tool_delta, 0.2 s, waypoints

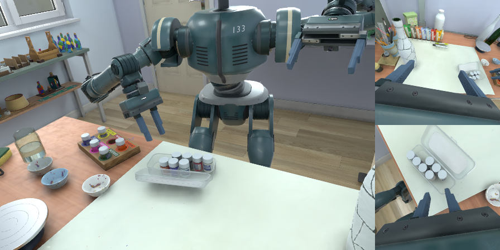R -140 399 690, 28 91 -30, -74 0 -68, 36. L 258 201 571, -50 53 -68, -79 3 61, 110. Base. Camera 501, -5 48 87, 99 11 0

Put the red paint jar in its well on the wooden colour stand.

R546478521506501487500 L500500500500500500500 B500500500
